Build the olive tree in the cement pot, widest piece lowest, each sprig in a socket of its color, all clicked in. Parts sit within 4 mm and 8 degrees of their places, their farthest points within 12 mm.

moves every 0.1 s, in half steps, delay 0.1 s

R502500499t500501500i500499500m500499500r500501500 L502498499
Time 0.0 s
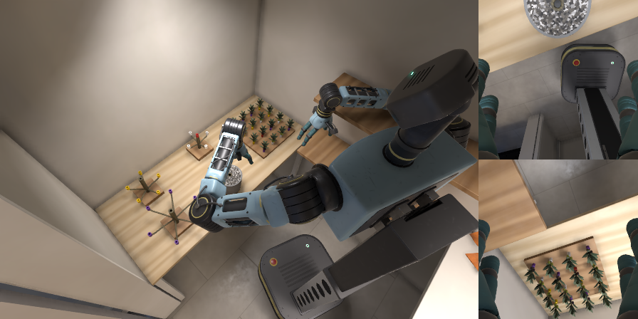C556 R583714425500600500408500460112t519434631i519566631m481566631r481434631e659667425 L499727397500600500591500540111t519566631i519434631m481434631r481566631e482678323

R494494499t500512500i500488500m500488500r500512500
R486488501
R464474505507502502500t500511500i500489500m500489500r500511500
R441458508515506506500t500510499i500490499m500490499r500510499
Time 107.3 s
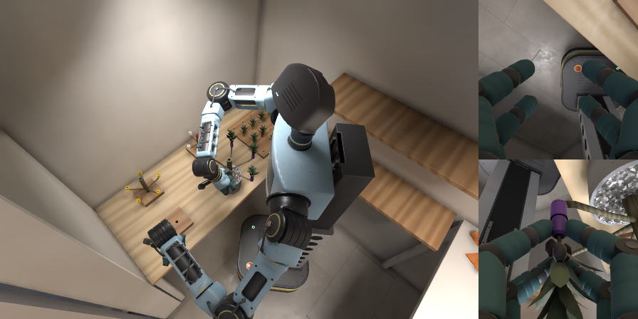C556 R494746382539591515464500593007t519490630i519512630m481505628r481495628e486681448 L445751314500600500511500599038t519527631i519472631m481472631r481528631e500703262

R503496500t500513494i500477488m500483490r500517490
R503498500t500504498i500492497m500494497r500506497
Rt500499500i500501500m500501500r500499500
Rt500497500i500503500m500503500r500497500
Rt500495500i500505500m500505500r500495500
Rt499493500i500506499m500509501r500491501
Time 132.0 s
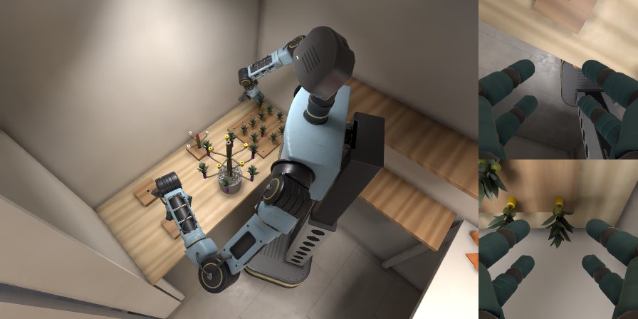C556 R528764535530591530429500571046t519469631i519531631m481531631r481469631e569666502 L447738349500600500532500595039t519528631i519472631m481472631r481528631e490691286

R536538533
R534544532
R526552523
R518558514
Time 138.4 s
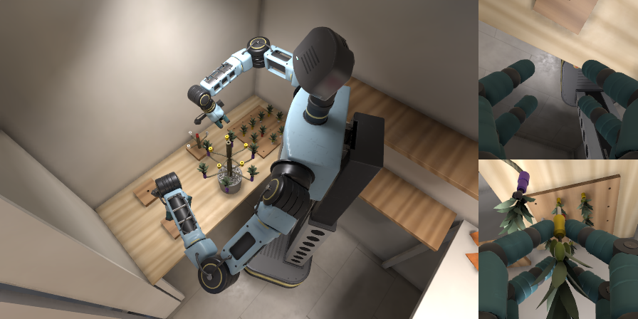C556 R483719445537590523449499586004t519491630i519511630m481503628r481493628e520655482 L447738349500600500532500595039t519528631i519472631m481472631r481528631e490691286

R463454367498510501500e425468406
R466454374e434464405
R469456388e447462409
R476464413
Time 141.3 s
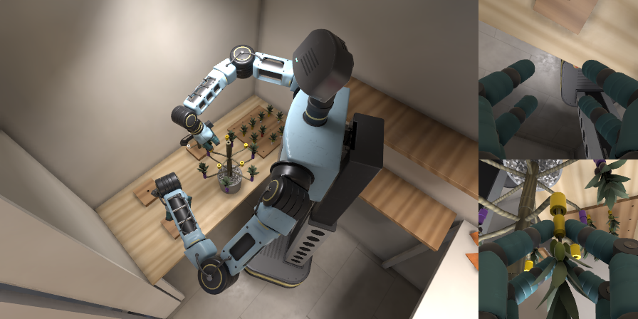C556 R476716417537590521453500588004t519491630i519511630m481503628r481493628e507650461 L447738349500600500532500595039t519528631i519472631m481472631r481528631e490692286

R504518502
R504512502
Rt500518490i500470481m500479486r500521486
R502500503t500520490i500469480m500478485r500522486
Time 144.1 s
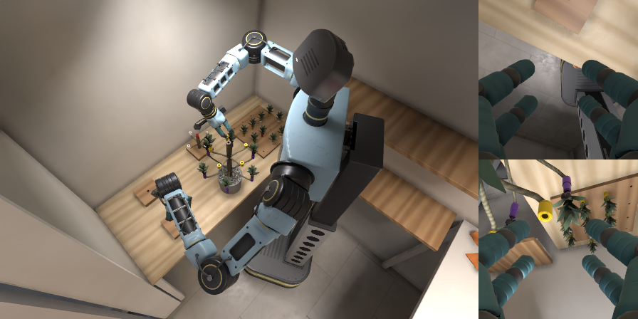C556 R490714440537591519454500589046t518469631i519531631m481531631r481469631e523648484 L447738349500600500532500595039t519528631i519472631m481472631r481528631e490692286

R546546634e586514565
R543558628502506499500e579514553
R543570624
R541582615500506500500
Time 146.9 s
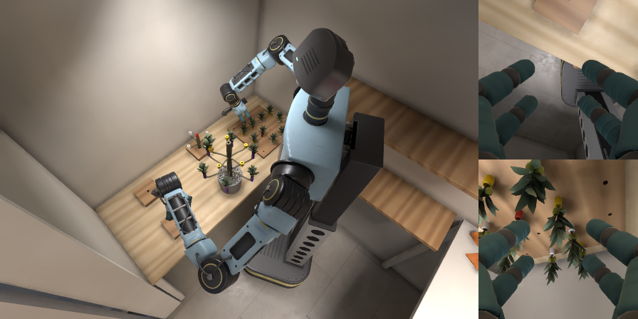C556 R512763498539590517461500592046t518469631i519531631m481531631r481469631e549664499 L447738349500600500532500595039t519528631i519472631m481472631r481528631e490691286

R537522512
R545530516
R546540517
R542546515
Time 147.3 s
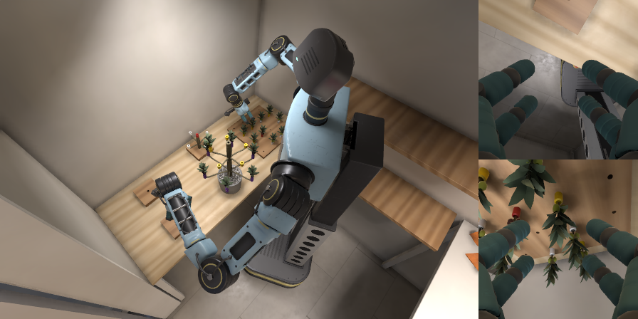C556 R517766500539590517461500592046t518469631i519531631m481531631r481469631e552665500 L447738349500600500532500595039t519528631i519472631m481472631r481528631e490691286

R533554510
R522558506
R512564503
R508564501e474534482
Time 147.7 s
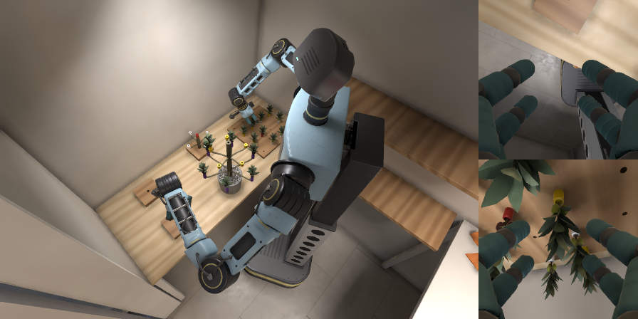C556 R522775502540590517461500592046t518469631i519531631m481531631r481469631e551669498 L447738349500600500532500595039t519528631i519472631m481472631r481528631e490691286

R512564503e474532482
R521558507
R523548507
R523534507t500505500i500495500m500495500r500505500
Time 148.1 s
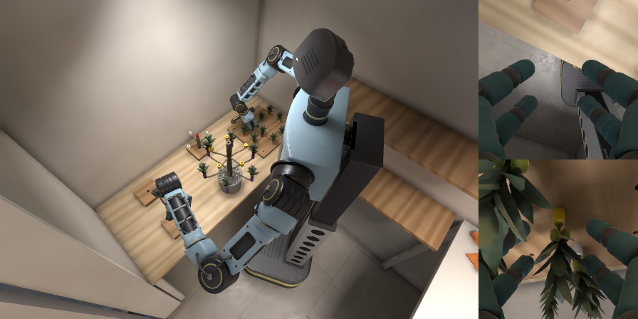C556 R523784503540590517461500592046t518469631i519531631m481531631r481469631e548673496 L447738349500600500532500595039t519528631i519472631m481472631r481528631e490692286

R516522505
Ri500495500
R506504501t500505500i500495500m500495500r500505500
Rt500505500i500495500m500495500r500505500
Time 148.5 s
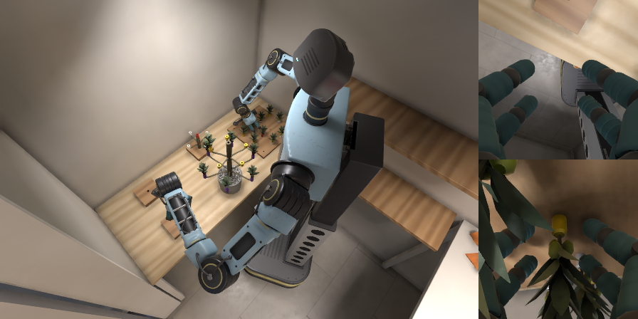C556 R526789504539590517461500592037t518473631i519527631m481527631r481473631e548676495 L447738349500600500532500595039t519528631i519472631m481472631r481528631e490692286

R503500500i500495500m500495500r500505500
Rt500505500i500495500m500495500r500505500
Rt500504500i500495500m500495500r500505500
Rt500505500i500495500m500495500r500505500
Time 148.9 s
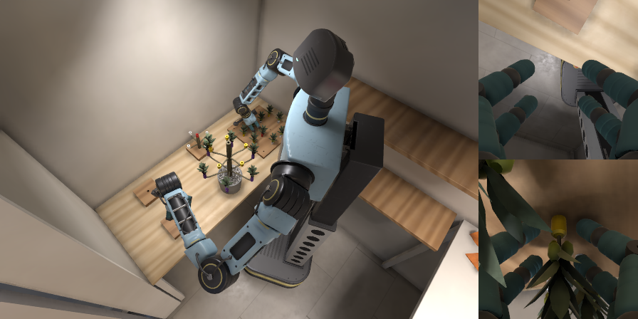C556 R526789504539590517461500592026t518479631i519521631m481521631r481478631e548676495 L447738349500600500532500595039t519528631i519472631m481472631r481528631e490692286

Rt500504500i500495500m500495500r500505500
Rt500504500i500495500m500495500r500505500
Rt500504500i500495500m500495500r500505500
Rt500504500i500495500m500495500r500505500
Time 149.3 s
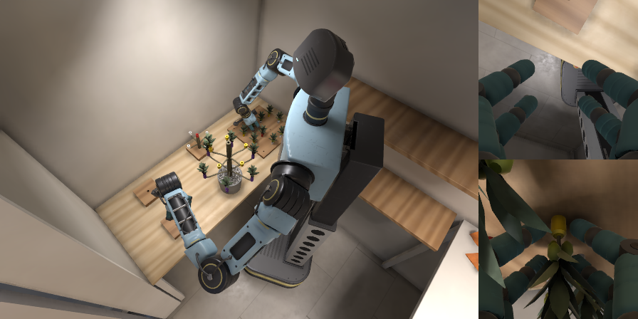C556 R526789504539590517461500592016t518484631i519516631m481516631r481484631e548676495 L447738349500600500532500595039t519528631i519472631m481472631r481528631e490692286

Rt500504500i500495500m500495500r500505500
Rt500501500i500498500m500499500r500501500
Rt500506497i500489495m500491496r500509496
Rt500512494i500480490m500483491r500517491
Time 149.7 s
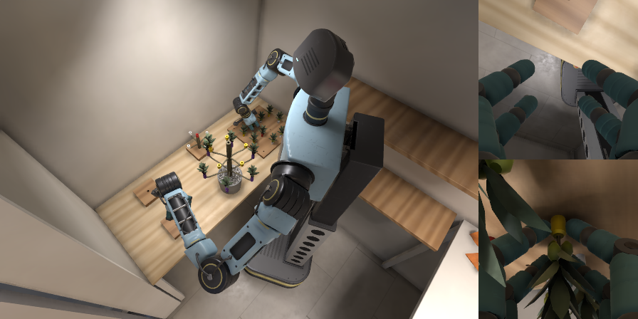C556 R526789504539590517461500592011t518487631i519514632m481511631r481488631e548676495 L447738349500600500532500595039t519528631i519472631m481472631r481528631e490692286

Rt500513494i500478489m500481490r500519490
Rt500507497i500487494m500493497r500507497
R502496499
R502484499t500511495i500481490m500487493r500513493
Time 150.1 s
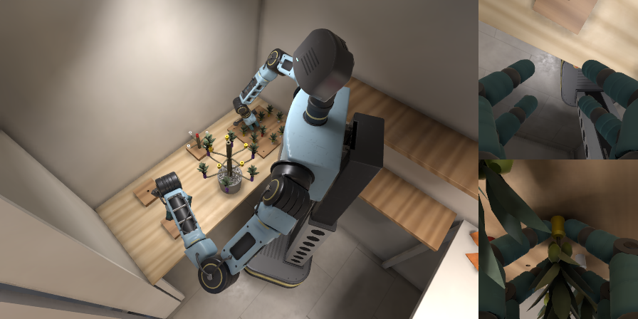C556 R526789504539590517461500592007t518488630i519511630m481506628r481494628e548676495 L447738349500600500532500595039t519528631i519472631m481472631r481528631e490692286

R502470499t500512494i500479489m500486492r500514492
R502452499t500513494m500485492r500515492
R500440497
R499436488t500513495i500478489m500484492r500516492
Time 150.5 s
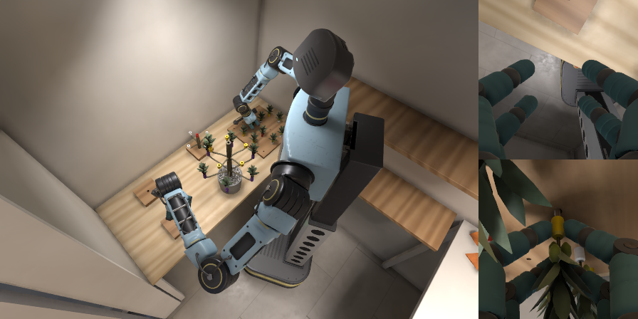C556 R526784504539590517461500592005t518489629i519511630m481505628r481494628e551672498 L447738349500600500532500595039t519528631i519472631m481472631r481528631e490692286

R493434475t500516493i500473485m500480488r500520488
R487424454t500519490i500469481m500476484r500525484
R479408437t500522488i500467477m500473480r500527480
R474396424500502500500t501523487i500465475m500471478r500530478
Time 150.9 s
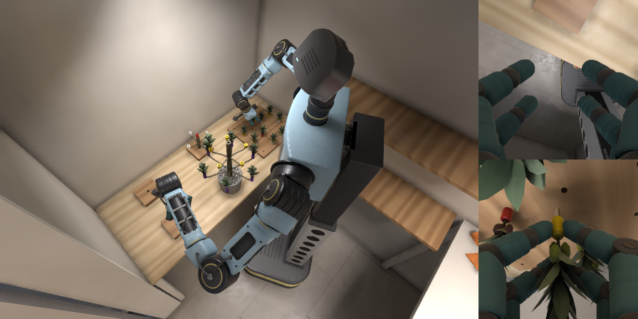C556 R526775501539591517461500592004t518490629i519510630m481505628r481495628e554668500 L447738349500600500532500595039t519528631i519472631m481472631r481528631e490692286

R474390417500506500500t501525485i500463472m500468475r500531475
R471388414500508500500i500462470m500468474r500532474
R470388412499510498500t500524485i500463471m500468475r500532475
R466388410499512498500t499524486i500463472m500469476r500531476
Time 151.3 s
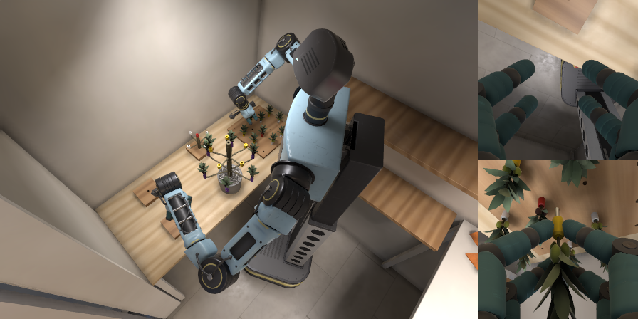C556 R521759489538591516462499593003t519490629i519510630m481504628r481495628e557662501 L447738349500600500532500595039t519528631i519472631m481472631r481528631e490692286

R466390410499512498500e469472496
R463392407499514498500e459472493
R462394405499514498500e449468489
R458398403499514498500
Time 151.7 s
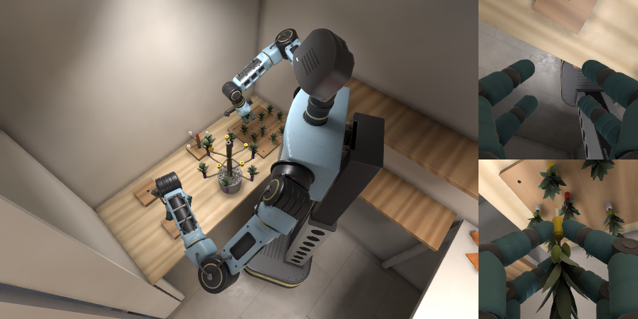C556 R516741475539591514468499595003t518491629i519510630m481504628r481495628e554658501 L447738349500600500532500595039t519528631i519472631m481472631r481528631e490692286

R455400403500514497500
R451404401499514498500
R448410396499514498500
R442418393499514498500
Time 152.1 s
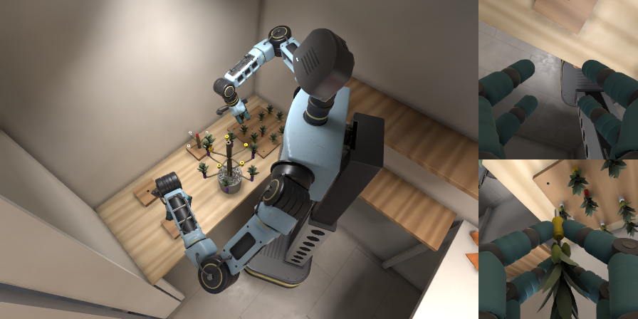C556 R508724457540591510476499597003t518491629i519510630m481504628r481495628e542652497 L447738349500600500532500595039t519528631i519472631m481472631r481528631e490692286

R438426391499512498500
R439438395499512498500e408480440
R445450403e418482440
R457464425498508501500e439484451
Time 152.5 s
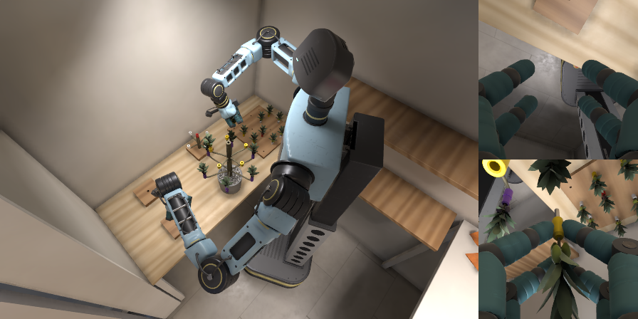C556 R500713443542591508482499598003t518491629i519510630m481504628r481495628e531650491 L447738349500600500532500595039t519528631i519472631m481472631r481528631e490692286

R471476446
R486486468
Rt501518490i500469479m500475483r500525483
Rt501513495i500476487m500483490r500517490
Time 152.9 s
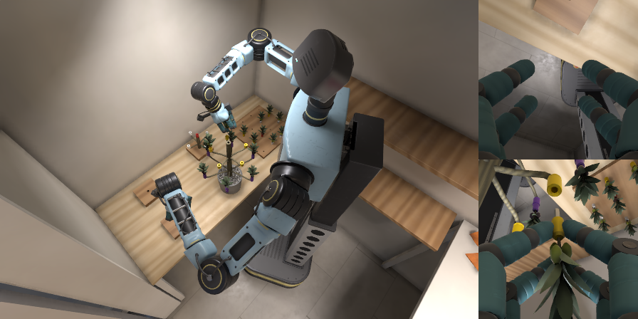C556 R494708432542591506485500599003t518490629i519510630m481505628r481495628e523648484 L447738349500600500532500595039t519528631i519472631m481472631r481528631e490692286

Rt500509497i500482491m500488494r500512494
Rt500511496i500481490m500487493r500513493
Rm500487493r500513493
Ri500482491m500488494r500512494
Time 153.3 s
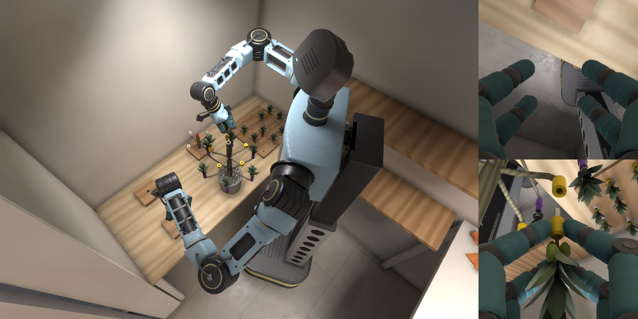C556 R493708431542591506486500599006t519488630i519511630m481505628r481494628e522648484 L447738349500600500532500595039t519528631i519472631m481472631r481528631e490692286

hold
R502500503
Rt500511495i500483491m500489494r500511494
hold
R504500502i500483492
hold
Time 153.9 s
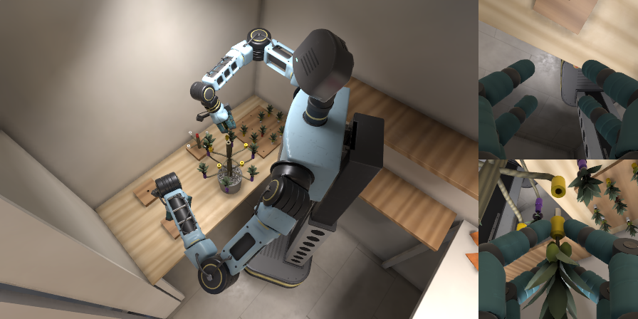C556 R493708432542591506486500599007t519488630i519511631m481505628r481494628e523648484 L447738349500600500532500595039t519528631i519472631m481472631r481528631e490692286

Ri501482491
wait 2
R500514500
R500526500
R500534500
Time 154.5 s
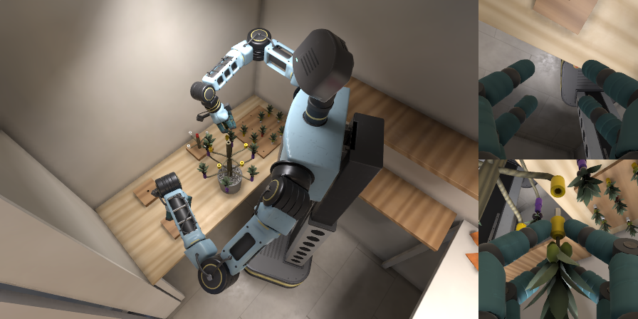C556 R493709432542591506486500599007t519488630i519511631m481505628r481494628e522649484 L447738349500600500532500595039t519528631i519472631m481472631r481528631e490692286

R503532500
R503528500
R503526500
R503524500
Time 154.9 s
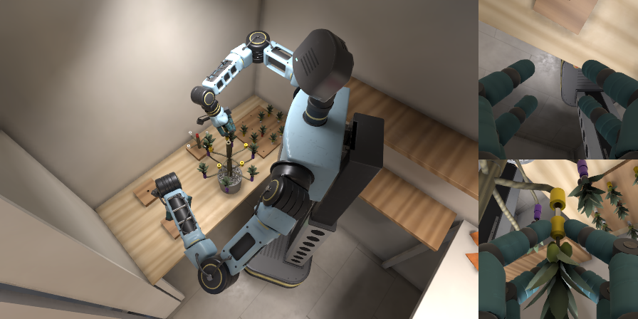C556 R493715432542591506486500599007t519488630i519511631m481505628r481494628e522651483 L447738349500600500532500595039t519528631i519472631m481472631r481528631e490692286

R503522500
R503522500
R503520500
R503514500
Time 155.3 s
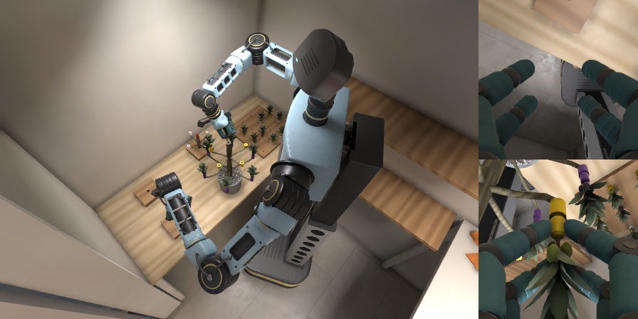C556 R493718432542591506486500599007t519488630i519511631m481505628r481494628e522652483 L447738349500600500532500595039t519528631i519472631m481472631r481528631e490692286

R503510500t500513494i501477488m500484491r500516491
R503500500t500517492i501472484m500479487r500521487
R503494500t500520490i501467479m500475483r500525483
R503492500t500523488i501464475m500471479r500529479
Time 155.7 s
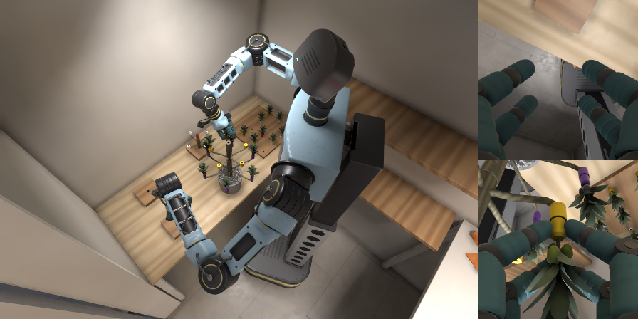C556 R493718432541591506486500599006t518489630i519511630m481505628r481495628e522652483 L447738349500600500532500595039t519528631i519472631m481472631r481528631e490692286

Rt500525485i501461471m500469475r500532475
Rt500521489i501467478m500474482r500526482
Rt500520490i501468480m500476484r500524484
Rt500522488i501465476m500473480r500527480
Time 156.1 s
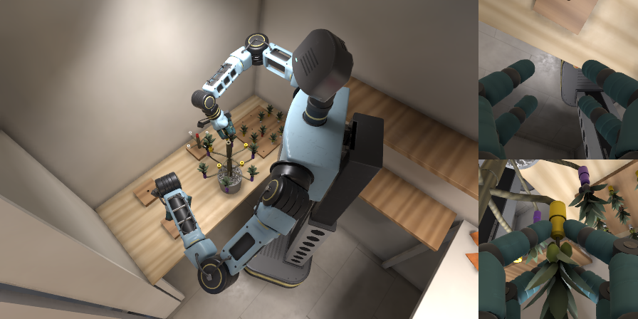C556 R493718432542591506486500599006t519489630i519511630m481505628r481495628e522652483 L447738349500600500532500595039t519528631i519472631m481472631r481528631e490692286

Rt500525485i501462472m500470476r500530476
Rt500520489i501468479m500475482r500525482
R504498499t500507497i500488495m500491495r500509495
R503500500t500499500i500501500m500501500r500499500
Rt500497500i500503500m500503500r500497500
Rt500495500i500505500m500505500r500495500
Rt500493500i500507499m500510501r500491501
R506500501t500494501i500506500m500510502r500490502
R514492502t500497501m500509502
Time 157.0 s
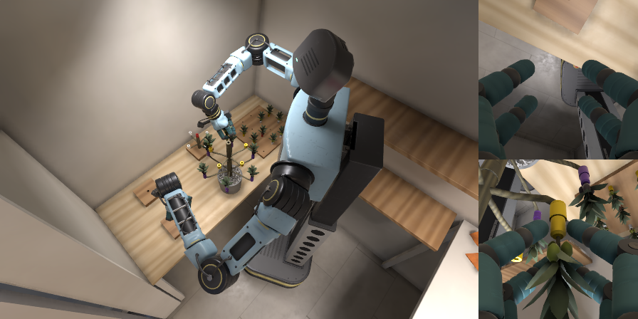C556 R493718432542591506486500599019t519482630i519517630m481512629r481488629e522652483 L447738349500600500532500595039t519528631i519472631m481472631r481528631e490692286

R528482504t500494501i500507501m500511502r500489502
R549466508t500489500i500512500m500515501r500485501
R567456514
R581456536500496500500t500493500i500508500e564474547
